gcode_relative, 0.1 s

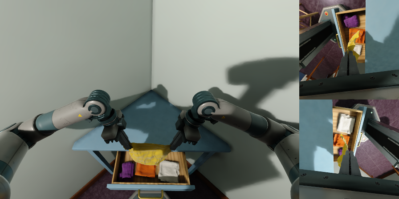R 354 -105 1023, -20 31 -93, -98 2 21, 2. L 357 96 1022, -21 -31 -93, 98 -2 -22, 2. Base. Head 0 49. Camera 134 0 1596, 66 0 -75, 0 -100 0

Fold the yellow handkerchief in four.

T1 G91 G1 X0.8 Y-0.4 Z-8.2 A0.0 B-0.8 C0.0 S0.0
T2 G91 G1 X0.8 Y-0.1 Z-8.3 A0.0 B-0.8 C0.0 S5.4
